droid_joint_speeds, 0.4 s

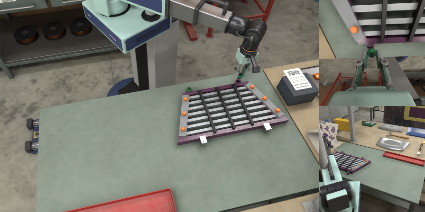R joints -111 89 101 101 0 -89 48, -190 616 75, 0 0 -100, 89 -45 0, 23. Torso joints 680. Base. Camera 583 1005 965, -36 -44 -82, -77 63 -1

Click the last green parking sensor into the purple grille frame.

[0.00, 0.00, 0.000, 0.000, 0.00, 0.00, 0.00, 1.00, 0.000, 0.000, 0.000, 0.000]
